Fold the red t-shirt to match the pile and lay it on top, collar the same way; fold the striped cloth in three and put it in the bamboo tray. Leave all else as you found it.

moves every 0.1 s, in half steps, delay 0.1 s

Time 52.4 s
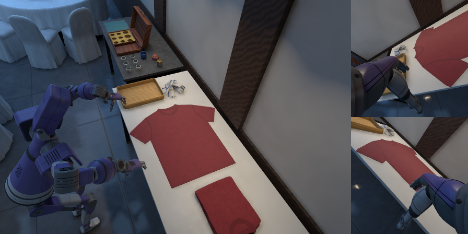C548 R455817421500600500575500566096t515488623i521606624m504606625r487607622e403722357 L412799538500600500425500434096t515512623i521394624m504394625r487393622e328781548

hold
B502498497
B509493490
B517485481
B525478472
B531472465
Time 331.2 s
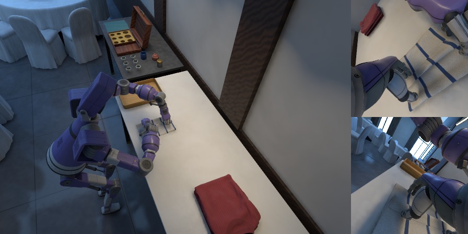C548 R457847531488595528464469588053t515513624i521581625m504580625r488581622e470809423 L495846552503594535459469586052t515487624i521420625m504419625r487419621e417786576

R494500514 L496500513
R494500514 L494500511
R494500514 L494500511
R494500514 L497500511
R494500514 L496498510
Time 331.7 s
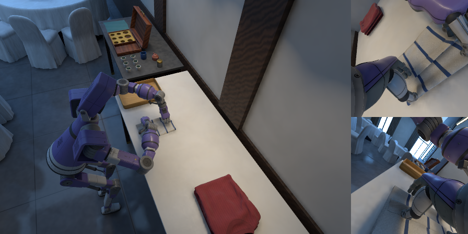C548 R456847535488595528464469588053t515513624i521581625m504580625r488581622e470810427 L494846556503594535459469586052t515487624i521420625m504419625r487419621e415786578

R493500513 L496500510
R494500511 L496500510
R496500510 L496500510
R496498510 L497500508
R496498510 L496500507
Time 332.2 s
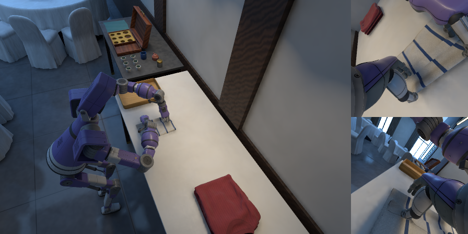C548 R454847538488595529464469588053t515513624i521581625m504580625r488581622e470810430 L493846558503594535459469586052t515487624i521420625m504419625r487419621e414786579

R496500510 L496500507
R497500508 L497500506
hold
R499500501 L499500501
hold
L500500500
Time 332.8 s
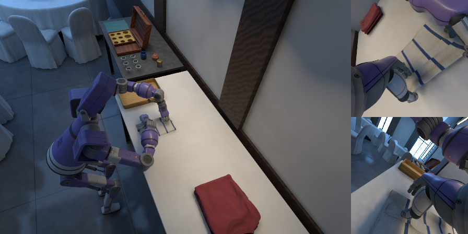C548 R453847540488595529464469588053t515513624i521581625m504580625r488581622e470810432 L492846559503594535459469586052t515487624i521420625m504419625r487419621e413786580

hold
Rt500503500i500497500m500497500r500497500 Lt500497500i500503500m500502500r500503500
R501496499499500499500t500509500i500492500m500492500r500492500 L500496497497500500500t500492500i500508500m500508500r500508500
R501492499496500499500t500512500i500488500m500488500r500488500 L500492497496502499500t500488500i500512500m500512500r500512500
R501490499496500499500t500511500i500488500m500488500r500488500 L500490497494502497500t500489500i500512500m500512500r500512500
R503490497496500499500t500510500i500487500m500488500r500488500 L500490494493500499500t500490500i500512500m500512500r500512500
R504490496494500497500t500509500i500494500m500495500r500495500 L500490492492500500500t500491500i500506500m500505500r500505500
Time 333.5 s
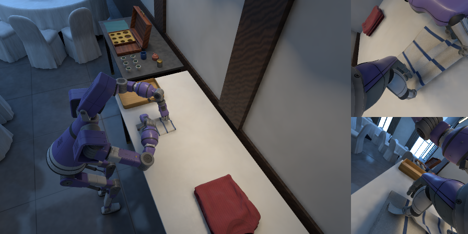C548 R454845539489596526464472589028t515525624i521568626m504567625r488568622e471808433 L492844558505595532459473587028t515475624i521432626m504432625r487432622e412786580

R504490496493500496500t500503500i500495500m500495500r500495500 L500492492492502497500t500497500i500505500m500505500r500505500
R503494494492500497500t500503500m500498500r500498500 L500494492492502497500t500497500
R503498492493500499500t500502499i500496499 L500496489490502499500t500497499i500504499
R507498490494500497500t501513496i500491497m500496498 L503500486490502499500t501485495i500509497m500504498
R507500487493500496500t500501500i500499500m500499500 L504502482490502496500t500498500i500502500m500501500
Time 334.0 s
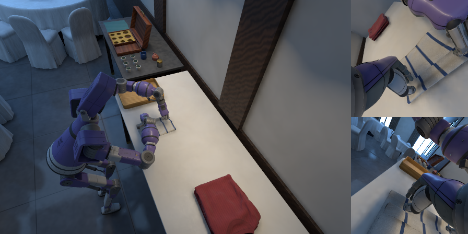C548 R455843537492598520463478590014t515532624i521560625m504561625r488562622e472805433 L493843555507597523460481590014t515468624i521440625m504438625r487438622e411788581

R509502486492500497500t501508498i500496499m500497499 L503502480490502496500t501491498i500504499m500503499
R510504484492500497500t501512496i500494498m500496499 L503502480489500497500t501488496i499506498m500504499
R510504482492500497500t500496502i500503501m500502501 L504504479490500499500t499505502i500496501m500499501
R510504482494500497500t499492503m500503501 L506504477492502497500e503504497
R509506483494500497500e506488492 L506506477490502496500e501504499
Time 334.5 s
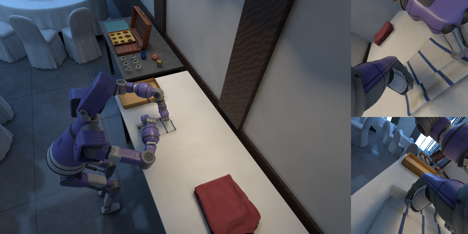C548 R458844532495599513462486592003t516540623i521556624m504559625r488562622e473803431 L494844549509599514461491592002t515460623i521443624m504441625r487438622e411790580

R509506483493500499500 L504506479492502497500
R510506484494500497500i500501500 L503508480492502497500
R509510486496500499500 L506510480492502497500
R506510489496500499500 L504510482492500497500
R504512490 L504512487493500496500
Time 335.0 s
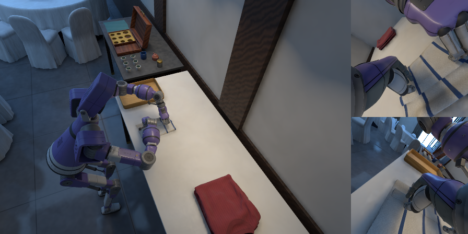C548 R460846528497600508462491592013t515533625i521561626m504561625r488562622e474801429 L495846543513599506462500593013t514467625i521439626m504439626r487438622e412793579

R501512496499500499500 L501516493
R501512499 L501516496
R500508500
hold
R500500500
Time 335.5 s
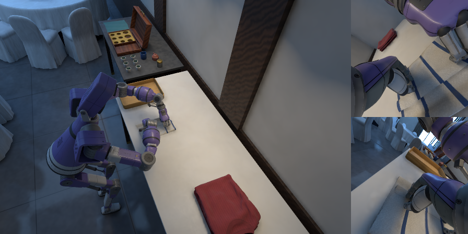C548 R461849527497600507462493592013t515533625i521561626m504561625r488562622e474802429 L496849542514599503462502593013t514467625i521439626m504439626r487438622e412795578

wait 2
R500502500 L500502500
L500504500
R500504500 L500504500
R500504500 L500502500
R500504500 L500504500
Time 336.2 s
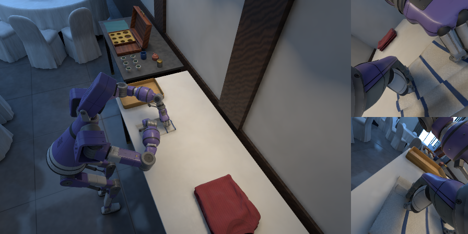C548 R461850527498600507462493592013t515533625i521561626m504561625r488562622e473802429 L496849542514599503462502593013t514467625i521439626m504439626r487438622e412795578

R500504500
R499504501 L501504501
hold
R500504500 Lt501501500
hold
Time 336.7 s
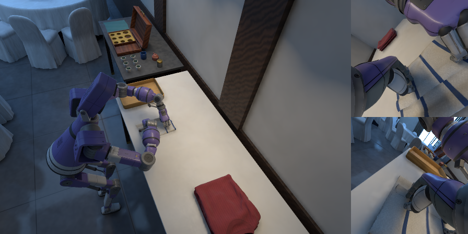C548 R460850527498600507462493592013t515533625i521561626m504561625r488562622e473803429 L496850542514599503462502593013t515468624i521439626m504439626r487438622e412796578

L500504500t501501499
hold
Rt500497499i500502500m500502500r500502500 Lt501502500i500497500m500498500r500498500
R500504503t500491499i500508500m500508500r500508500 L499504504t501509500i500491500m500492500r500493500
R499504504t500483499i500513500m500513500r500513500 L497504506t501516500i500483499m500487500r500489500
R497502506t500476499i500517500m500517500r500513500 L497502506t501524499i500476498m500484500r500485500
R497502506497500500500t501470499i500518500m500519500r500516500 L497502506t501529498i500472497m500483500r500484500
R497504506t501468498i500518500m500524500r500519500 L499504507t501532497i500480499m500482500r500481500
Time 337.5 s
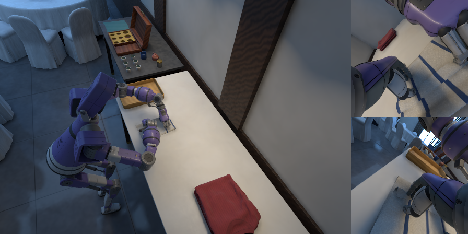C548 R460850528498600506462493592051t514512623i521579626m504579625r488577622e473803430 L495850543514599503462502593054t516488623i521415624m504422626r487422622e411796579

R497504506t502474497m500515500 L499504507t500526497i500493501
R497504506t502482497m500506500r500508499 L497502508i500501502
R497502506t502497500i500500499m500499500r500500499 L499502507t499507499i500504502m500496500
R497500506t500520504i500493500m500495500r500494500 L499502504t499497502i500506501m500500499r500501500
R497502506499500499500t501539503i500484499m500491499 L497502506t499478505i500511501m500505500r500507500
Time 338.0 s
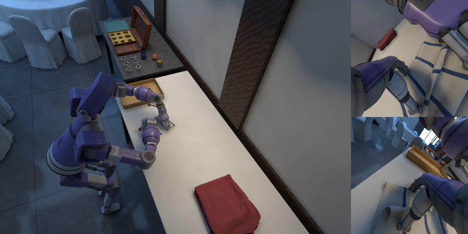C548 R459850530498600505462494592084t515491622i521588625m504591625r488589621e473803432 L495850544514599503462502593089t516512621i521408625m504409625r487409622e410796579

R497504506t502551498i500478499m500488499 L499504507t500463503i500519500m500509499
R497506506t502536496i500484498m500490499r500495500 L499504507501500501500t502453498i500523499m500512499
R499504507t499483500i500515501m500507501r500505500 L499506507t502467496m500510499r500505500
R499500507t498463501i500521501 L497506506i500514498m500513499r500509500
R497500506500500500500t498458500 L496504507t500498499i500510499m500513500r500514500
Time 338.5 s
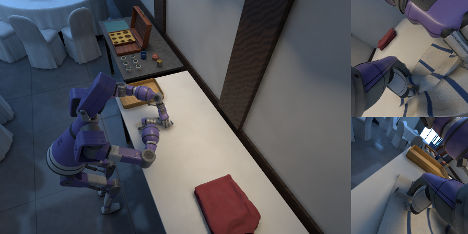C548 R459850531498600505462495592043t516524624i521579626m504585625r488587622e473802435 L495850546514599503462502593024t517466622i521430625m504423624r487417622e410796580

R499506504t500471497m500503500 L496504507t499505501i500506500r500517500
R499506504t500482497 L497502508t499507501r500514500
R497502506500500500500t501492498 L497504508t499505501m500503500r500511500
R497502506t501499499 L499504507t499504501
R499502507t502504500 L497504506t499504502i500500501m500501501
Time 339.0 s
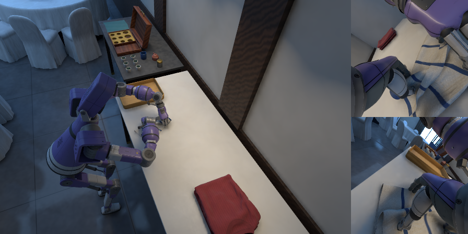C548 R458850533499600504462496592089t514487622i521590625m504591625r487591622e473803436 L494850547514599503462502593019t516470623i521437624m504435624r487438622e409796580

R499502507499500501500t501508501 L497504506t499503501m500501501
R497502506t501510502 L496504507r500501500
R499502504t501511502 L497506506501500501500i500502500m500502500r500502500
Rt501509501
R500502500501500499500 Lr500502500
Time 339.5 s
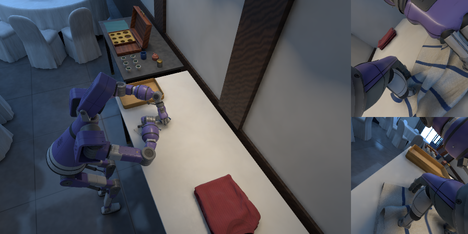C548 R458850534498600503462497592079t515497623i521590625m504591625r487591622e473802438 L493850548514599504462502593022t515474624i520437625m504437625r487441622e409796581

Rt500504500
Rt500503500
Rt500503500
hold
Rt500503500
hold
Rt499503501
hold
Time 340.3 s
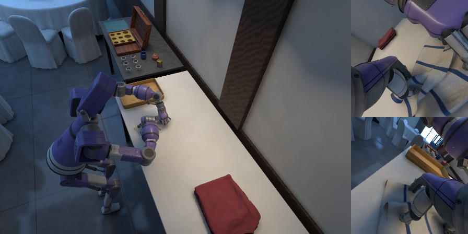C548 R458850534499600503462497592071t515504624i521590625m504591625r487591622e473802438 L493850548514599504462502593021t515474624i520438625m504437625r487443622e409796581

Rt499505501i500498500m500498500r500498500 L500504500
R501496501 L500498500i501499500m500499500r500498500
R501488501r500499500 L500490500i501497500m500497500r500493500
R500482500501500501500 L501482501i500495500m500496500r500491500
R500478497t500498500 L501476501r500492500
R501476496499498501500t500497500 L500474500501498501500
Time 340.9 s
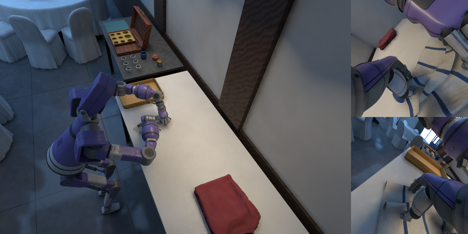C548 R458847534499600503462496592065t515509624i521589625m504589625r488589622e474801437 L493846549514599504462501593025t515474624i521434625m504434625r487434622e409794581

R503474494497494500500t500496500 L500474500501496501500
R503474492499492499500 L503474500501496501500
R504476487499492499500 L503474500500494500500
R506478483499492499500 L501476499500492500500
R506480483499490499500 L501480501500490497500
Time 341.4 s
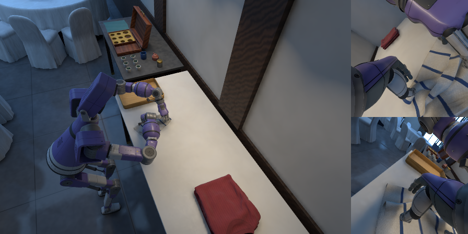C548 R459840531499600502456498590069t515505624i521589625m504589625r488589622e475797436 L493839549512599506457500590026t515474624i521433625m504433625r487433622e408791582

R504482482499490501500 L503480500500490497500
R506484483499490501500 L504482499499490499500
R509486480499490499500 L504484499499490499500
R507488479499490499500 L504488499500492497500e494488506
R507490479500492500500 L504490499500492497500
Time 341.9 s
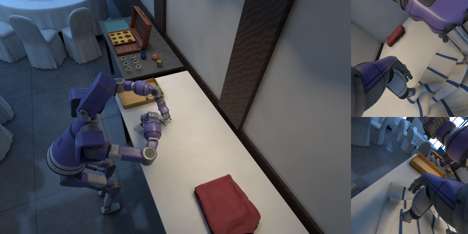C548 R460835525500600501447499584069t515505624i521589625m504589625r488589622e476795433 L495834549515599507449502586026t515474624i521433625m504433625r487433622e407788584

R509492480500492500500 L504490499499492499500
R507496482499492501500 L504494499499492499500
R506496483497494500500 L503496500500494497500
L500498500
hold
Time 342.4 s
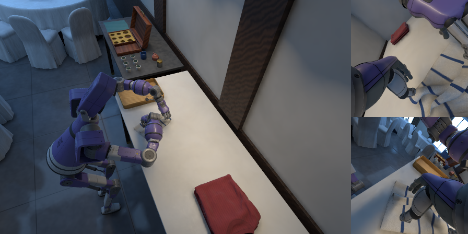C548 R462834521500600500443500582069t515505624i521589625m504589625r488589622e476794430 L495833548516599507444503583026t515474624i521433625m504433625r487433622e406788585

R500500500
hold
R501500499t500502500i500497500m500497500r500498500 Lt500499500i500501500r500501500
R503500494500498500500t500508500i500491500m500492500r500492500 L503500500499496501500t500495500i500503500m500501500
R506502489500494500500t500512500i500488500m500488500r500488500e501494490 L508502500499494501500t500499500i500501500
R507504484500494500500t500511500i500488500m500488500r500488500 L510502499500494500500t501494499i500503499m500502500
R509504483500494500500t500510500i500488500m500488500r500488500 L508502500500494500500t500502500i500499500m500499500
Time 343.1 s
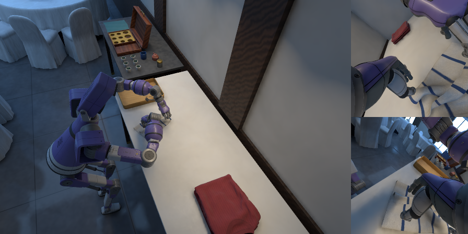C548 R463834519500600500440500580051t515513625i521579625m504580626r488580622e476793429 L497833548515599507442503581022t515471624i521435625m504434625r487433622e407788584

R507506482500492500500t500510500i500490500m500489500r500489500 L510504501500492503500m500499500
R509506480500492500500t500509500i500495500m500494500r500494500 L511506503500490503500t500503501
R510508482500492500500t501502499i500498499m500498499r500496500 L511506500500490500500
R510510482500490500500t502515496i500490498m500494498 L511506500500490500500
R507510482500490500500t500501500i501500500m500499500 L510508501499490501500
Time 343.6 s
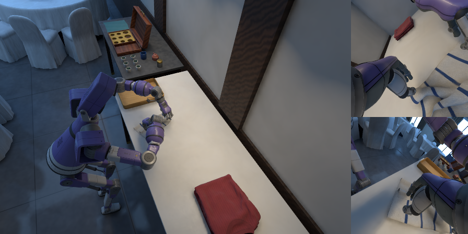C548 R465836514500600500435500576029t515525624i521568625m504568625r488568622e476795425 L499834549513599508435503576024t515472624i521434625m504434625r487433622e408788583

R509512483500490500500t501513497i500494499m500496499 L511510503499490501500
R507514484500492500500t499495502i500504501m500502501 L511510500500490503500
R506514486500492500500 L511510500501490501500
R506516489500492500500 L510512501501490501500
R507518490500494500500 L508516503501492501500
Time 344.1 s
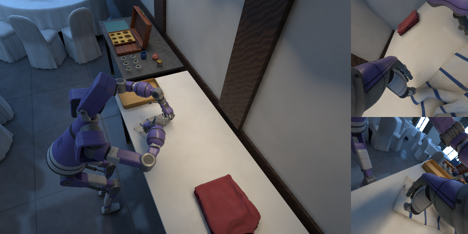C548 R467840510500600500428500570023t515528624i521566625m504566625r488567622e475797423 L502837549511599509428502570024t515472624i521434625m504434625r487434622e411788581

R504520490500494500500 L507516501501492501500
R503520492500494500500 L506516500501492501500
R504518493499494499500 L506516500500494500500
R503516494499496499500 L506514500500494500500
R501510499500498500500
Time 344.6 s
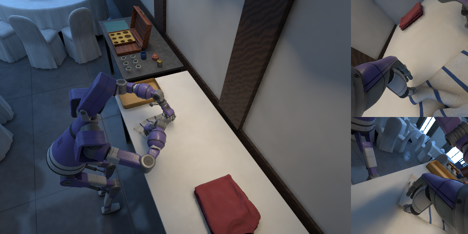C548 R468845507500600500424500566025t515527625i521567625m504567625r488567622e474799423 L504842549509599510424500564024t515472624i521434625m504434625r487434622e412790580

hold
hold
hold
hold
L501504507
R501504501 L503506511
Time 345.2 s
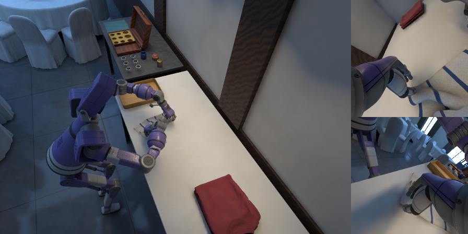C548 R469846507500600500424500565025t515527625i521567625m504567625r488567622e474799423 L504843550509599511423500564024t515472624i521434625m504434625r487434622e412790580

R501506501 L501508510
R501506501 L501510507
R501506501 L500514506
R499508501 L500516503
R500508500 L500516500
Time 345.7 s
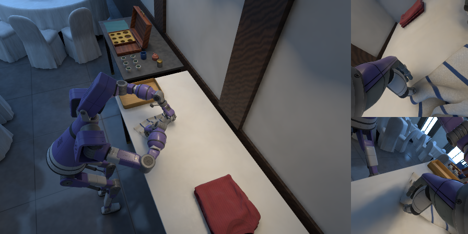C548 R469847508500600500424500565025t515527625i521567625m504567625r488567622e474800423 L505845552509599510423500564024t515472624i521434625m504434625r487434622e412792579

R500508500 L501516499
R500506500 L501514499e501498499
R500504500 L500514500
hold
R500502500
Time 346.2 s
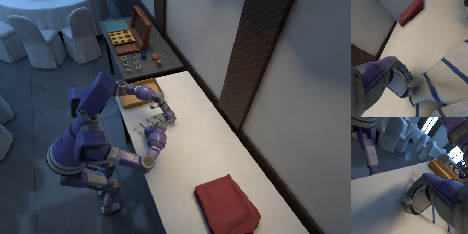C548 R469849508500600500424500565025t515527625i521567625m504567625r488567622e474800423 L505849552509599510423500564024t515472624i521434625m504434625r487434622e412792579

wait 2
Lt500501500
R500502500 L500502500
R500504500 L500504500
R500506500 L500504500
R500506500 Lt499501500
R500506500 L500504500
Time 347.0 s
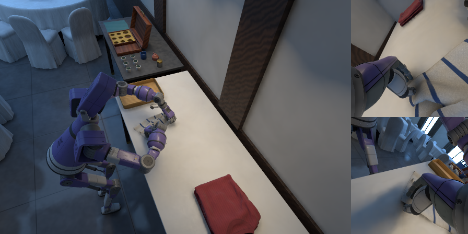C548 R469850508500600500424500565025t515527625i521567625m504567625r488567622e473801424 L505849552509599510423500564024t515473624i521434625m504434625r487434622e412792579

R500506500
R500506500 L501504501
L500504503
R500506500
Ri500501501
L500504500t501501501
Ri500502501
hold
Ri501503501m500501501
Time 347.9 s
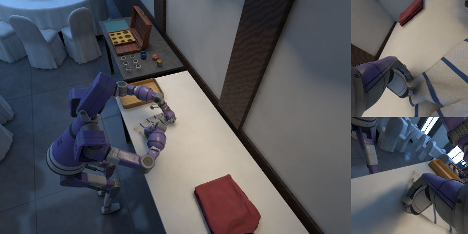C548 R469850508500600500424499565024t515527625i521565625m504566625r488567622e473801424 L505850552509599511423500564024t515472625i521434625m504434625r487434622e412793579

hold
R501506499m499502501
Ri500504501
L500506500
Rm500501500
hold
Lt501501500
Ri501504500
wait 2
Ri500504501m501501500
Rt500504500i500501501m500498500r500497500 Lt501498500i500502500m500502500r500503500
Rt500506500i500497501m500495500r500494500 Lt500495500i500504500m500504500r500506500
Ri500496500 Lm500504500
Rt500505500i500495500m500495500r500494500 L499506501500500500500t500495500i500504500m500505500r500506500
